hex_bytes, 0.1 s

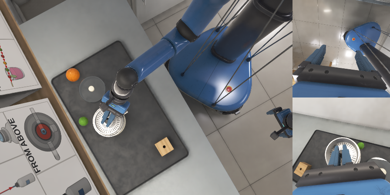R -145 1188 27, -38 66 -64, -86 0 52, 12. L 561 1298 23, -1 100 -3, -46 2 89, 94. Base. Camera 1354, 1 99 10, 100 -1 0

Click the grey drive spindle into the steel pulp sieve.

7CF807827800800800FF8800800800800800800000800800800
